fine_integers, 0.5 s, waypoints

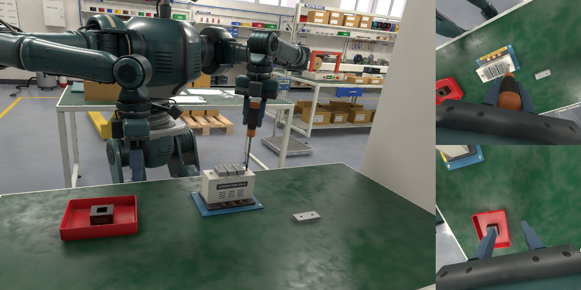R 418 -305 183, 0 0 -100, 94 -35 0, 52. L 435 38 252, -1 0 -100, 83 55 -1, 29. Base. Camera 960 -567 470, -69 63 -35, 65 75 8
41801,-30512,18298,-25813,-17897,-83,5176,43545,3839,25202,-14869,-27632,99,2918,0,0,0

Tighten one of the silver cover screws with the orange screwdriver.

41788,-30500,18303,-25822,-17890,-57,5176,43581,3925,25303,2031,-31338,50,84,-14,-4,0
